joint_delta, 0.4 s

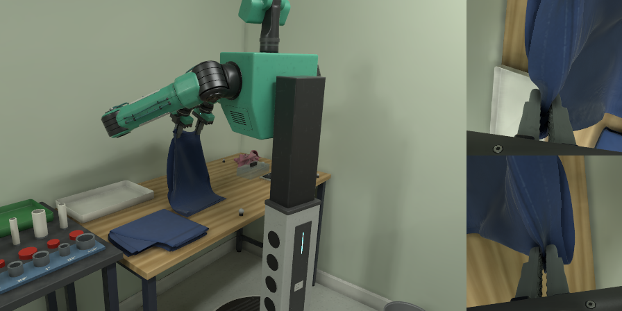R joints 67 22 -79 110 49 -89 -20, 554 11 319, 37 13 -92, 90 21 39, 6. L joints 58 38 -70 124 44 -101 -2, 524 145 323, 40 7 -91, -89 -22 -40, 9. Torso joints 850. Base. Camera -973 930 702, 77 -58 -27, -60 -80 3

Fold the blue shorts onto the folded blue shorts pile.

R536508525571502452535494 L580495482562531445557496 T501 B500500500
